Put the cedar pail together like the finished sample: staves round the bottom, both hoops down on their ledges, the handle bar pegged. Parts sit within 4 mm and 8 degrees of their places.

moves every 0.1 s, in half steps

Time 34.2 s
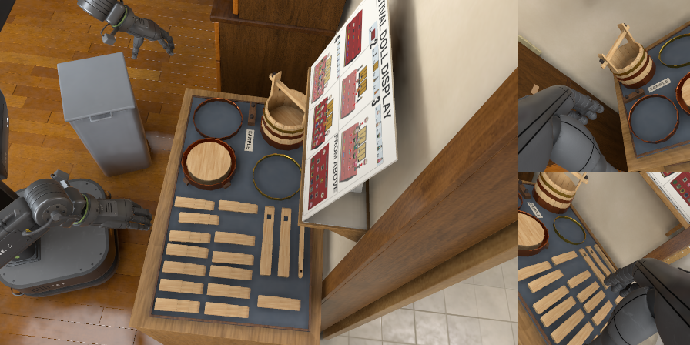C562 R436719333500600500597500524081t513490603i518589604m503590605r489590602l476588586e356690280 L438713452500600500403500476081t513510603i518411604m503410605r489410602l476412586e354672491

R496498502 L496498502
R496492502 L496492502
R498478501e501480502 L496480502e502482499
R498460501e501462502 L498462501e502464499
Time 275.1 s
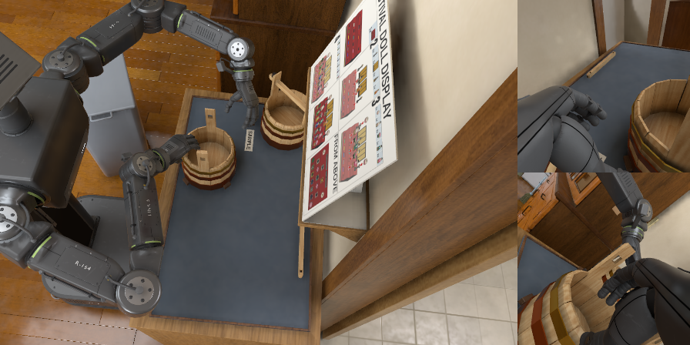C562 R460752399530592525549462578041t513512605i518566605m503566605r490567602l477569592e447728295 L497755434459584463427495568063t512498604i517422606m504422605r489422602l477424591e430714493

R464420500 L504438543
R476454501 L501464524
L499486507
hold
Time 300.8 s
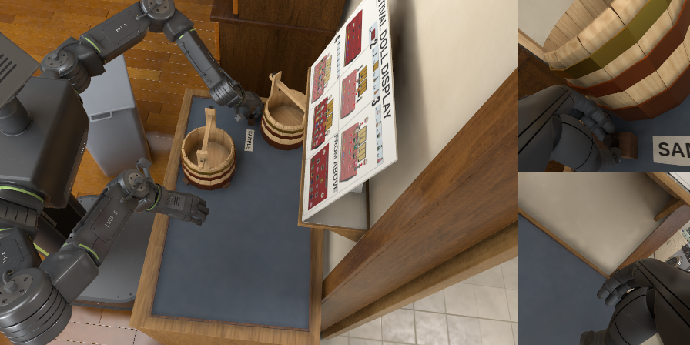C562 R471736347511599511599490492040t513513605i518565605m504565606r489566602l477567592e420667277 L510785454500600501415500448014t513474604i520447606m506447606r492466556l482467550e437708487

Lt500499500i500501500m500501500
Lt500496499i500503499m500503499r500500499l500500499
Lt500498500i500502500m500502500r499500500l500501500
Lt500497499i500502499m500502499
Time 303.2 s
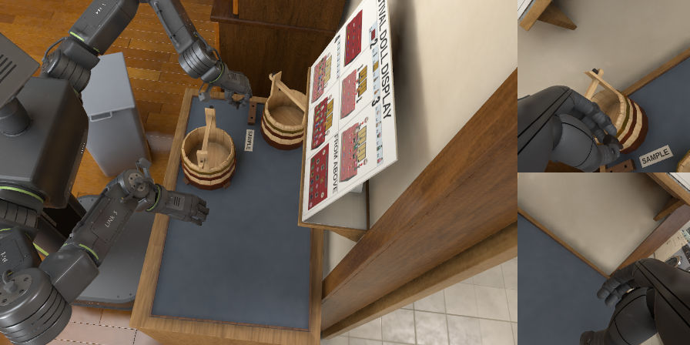C562 R471736347511599511599490492040t513513605i518565605m504565606r489566602l477567592e420667277 L496728422500600505401500487008t513471604i520451605m506450605r492465551l482466546e431679483

L463494367504538503500e544468436
L463506364501540502500e547474429
L463512362501540502500e548478422
L462514365501540502500e547482419
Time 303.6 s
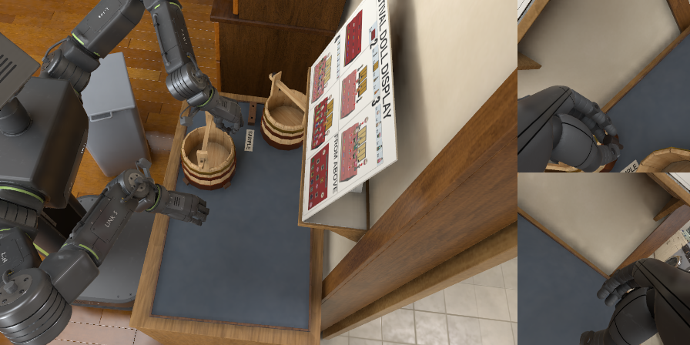C562 R471736347511599511599490492040t513513605i518565605m504565606r489566602l477567592e420667277 L491729400500600507400499510008t513471604i520451605m506450605r492465551l482466546e439673471

L458516380501536502500
L454516400501532502500t501497499i499503499r500500499
L447516435501528502500
L441516467501524502500
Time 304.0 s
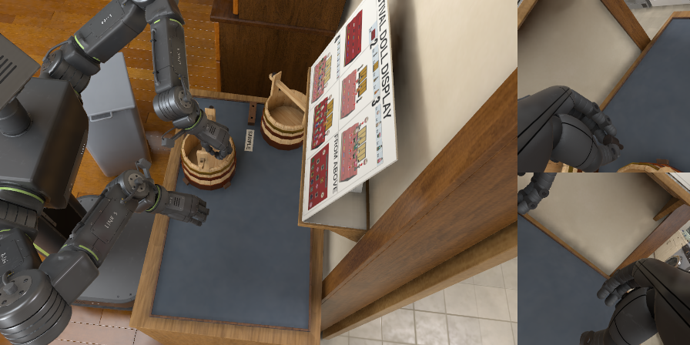C562 R471736347511599511599490492040t513513605i518565605m504565606r489566602l477567592e420667277 L483732385501600509404498528008t513471604i520451605m506450605r492466551l482466546e444671461

L436514492500518500500
L436514507500514500500e489498519
L453510510500510500500
hold
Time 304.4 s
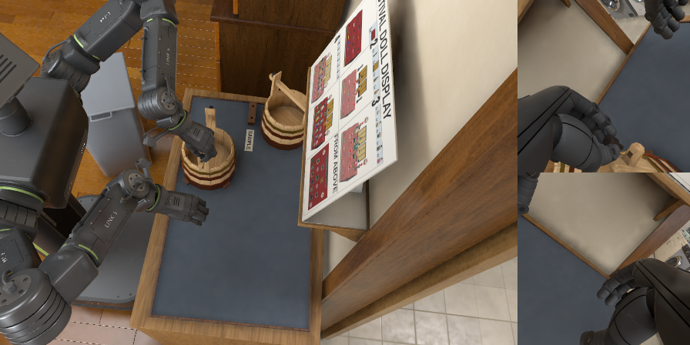C562 R471736347511599511599490492040t513513605i518565605m504565606r489566602l477567592e420667277 L474734385502600509406498535008t513471604i520451605m506451605r492466551l482466546e443671463

hold
hold
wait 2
L496502502
L497506504497500499500
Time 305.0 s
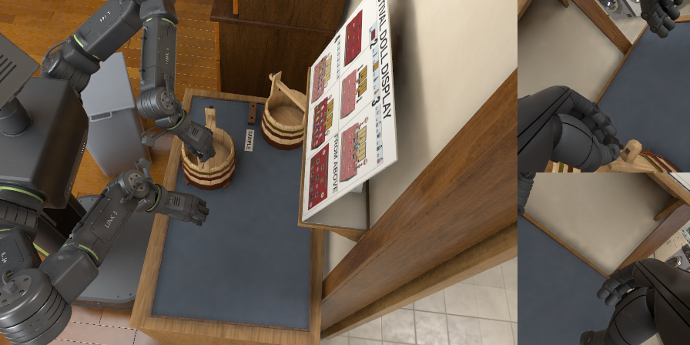C562 R471736347511599511599490492040t513513605i518565605m504565606r489566602l477567592e420667277 L474734385501600509407498536008t513471604i520451605m506451605r492466551l482466546e443671463

L496510504496502497500
L496512506494502496500
L496512506
L497512504496500497500
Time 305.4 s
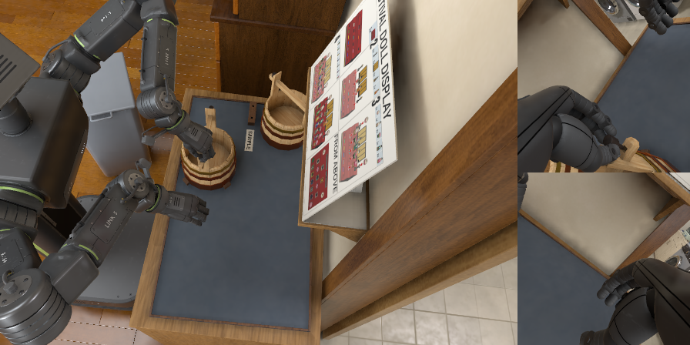C562 R471736347511599511599490492040t513513605i518565605m504565606r489566602l477567592e420667277 L474736386503600506407500537008t513471604i520451605m506451605r492466551l482466546e443673465

L498512501
L498514501499500498500
L498512501
hold
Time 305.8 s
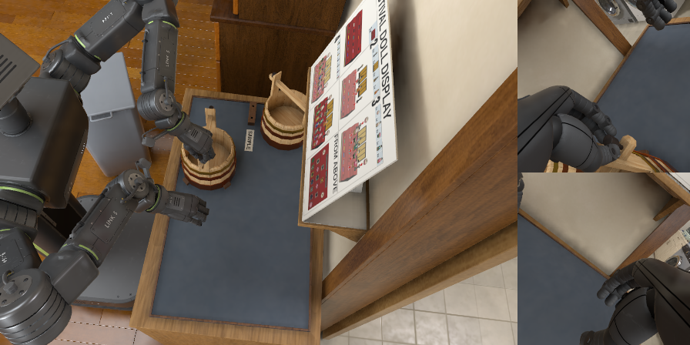C562 R471736347511599511599490492040t513513605i518565605m504565606r489566602l477567592e420667277 L474738386504600506407501536008t513471604i520451605m506451605r492466551l482466546e443674465

hold
hold
hold
L498510501493500499500
L499518503488500499500t500497499i500502499m500501500
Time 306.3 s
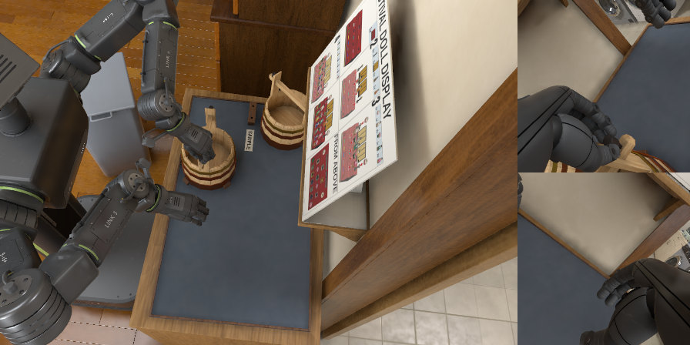C562 R471736347511599511599490492040t513513605i518565605m504565606r489566602l477567592e420667277 L474739386504600505407502536008t513471604i520451605m506451605r492466551l482466546e444675466

L499518503488500499500t500499500i500501500m500501500
Lt500501500i500499500m500499500
Lt500501500i500498500m500498500
Lt500502500i500498500m500497500
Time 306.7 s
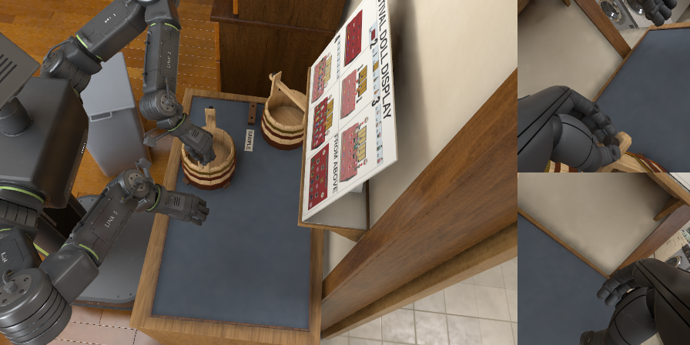C562 R471736347511599511599490492040t513513605i518565605m504565606r489566602l477567592e420667277 L474742386504600500407504536010t513472604i520450605m506449605r492466551l482466546e444677468

Lt500503500i500497500m500497500
Li500497500r500500501l500500501
Lm500498500r500500502
L498496501t500501500i500498500r500500503
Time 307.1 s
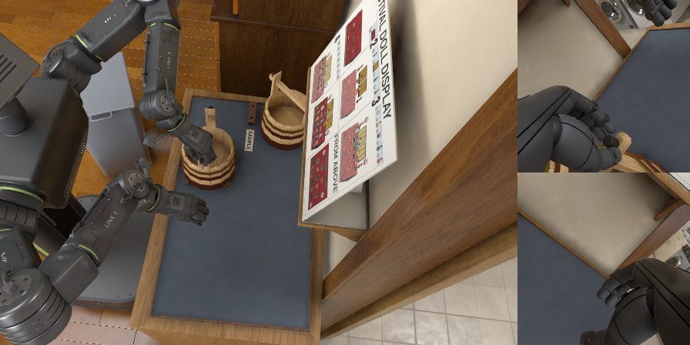C562 R471736347511599511599490492040t513513605i518565605m504565606r489566602l477567592e420667277 L474741386504600500407504536016t512475604i520447605m506446605r492466552l482466547e444677468

L497484499r500500502l500500501
L496466496r500500502l500500501
L496444491l500500501e484468495
L496428491t500504500i500497500m500497500
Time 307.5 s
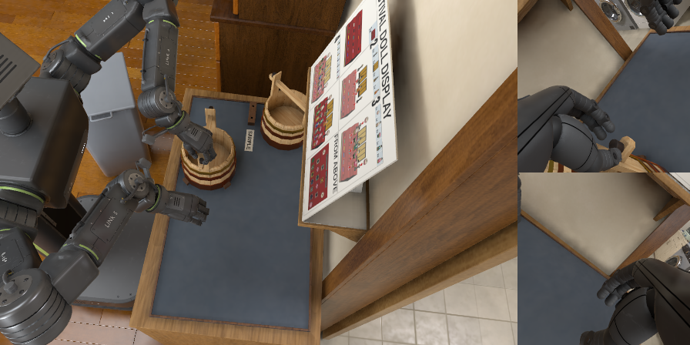C562 R471736347511599511599490492040t513513605i518565605m504565606r489566602l477567592e420667277 L474737386504600500407504536017t512475604i520445605m506446605r492466554l481466548e443675468

L495420507t500509500i500491500m500491500r500501501l501500501
L494424532t500511500i500489500m500489500
L492440569501500502500i500492500
L490456601l500501501
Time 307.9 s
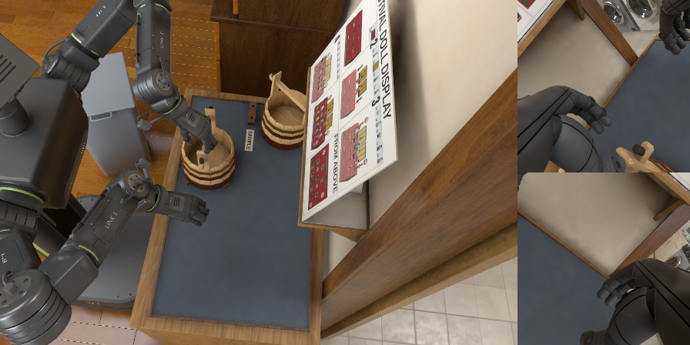C562 R471736347511599511599490492040t513513605i518565605m504565606r489566602l477567592e420667277 L473725389504600500407504536038t512485604i520435605m506435605r492467555l482466549e436672473

L490472623499498503500e419546605
L489480635499498503500
L489484640
L488486642502500504500
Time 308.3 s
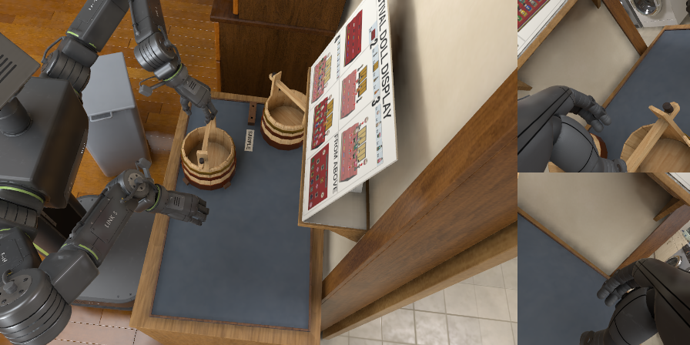C562 R471736347511599511599490492040t513513605i518565605m504565606r489566602l477567592e420667277 L472721411503600499407503536040t512487604i520434605m506434605r492467555l482467550e422681491

L489486644
L489486644502500504500
L488484642502498504500
L487486636
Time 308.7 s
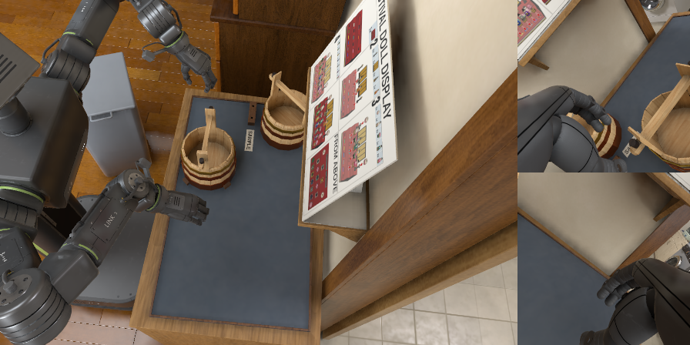C562 R471736347511599511599490492040t513513605i518565605m504565606r489566602l477567592e420667277 L470718434501600499407502536040t512487604i520434605m506434605r492467555l482467550e407697502

L490490597
L493496553
hold
hold
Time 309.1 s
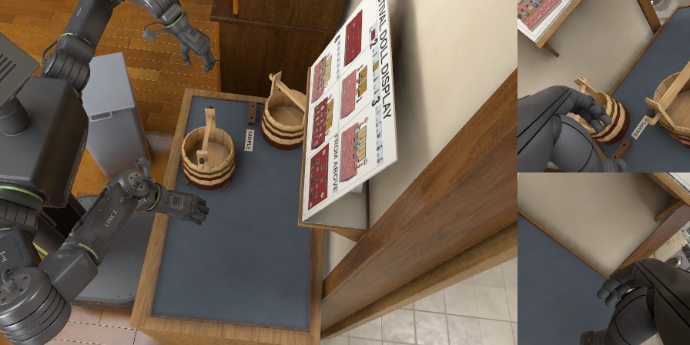C562 R471736347511599511599490492040t513513605i518565605m504565606r489566602l477567592e420667277 L469717446501600499406501535040t512487604i520434605m506434605r492467555l482467550e400704505

hold
hold
hold
hold
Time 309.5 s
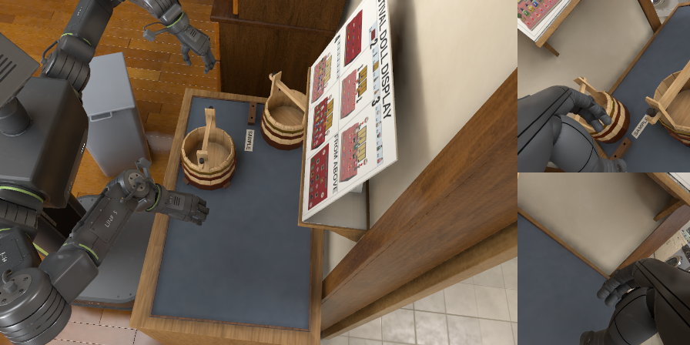C562 R471736347511599511599490492040t513513605i518565605m504565606r489566602l477567592e420667277 L469717447501600500406501535040t512487604i520434605m506434605r492467555l482467550e400704505

hold
hold
hold
hold
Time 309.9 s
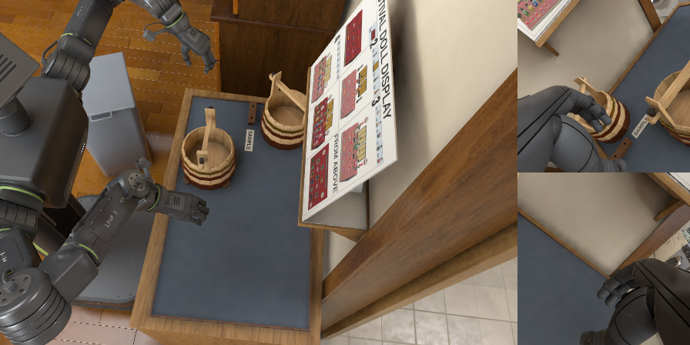C562 R471736347511599511599490492040t513513605i518565605m504565606r489566602l477567592e420667277 L469717447500600500406501535040t512487604i520434605m506434605r492467555l482467550e400704505

done
